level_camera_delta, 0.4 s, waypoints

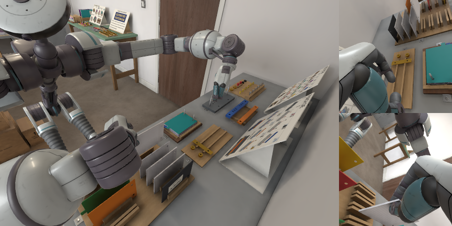R -96 408 365, 32 83 46, -54 -24 81, 0, tips 21 48 153, 25 66 155, 9 55 79. L 255 423 676, 0 100 0, 30 0 95, 12, tips 24 -35 133, 26 -81 135, 8 -54 93. Base. Camera 584, 4 62 79, 100 -6 0

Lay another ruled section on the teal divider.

R510470530484498487500t504520492i504480491m500500500 L499500500500500500499t500500500i500499499m500499499 B500500500
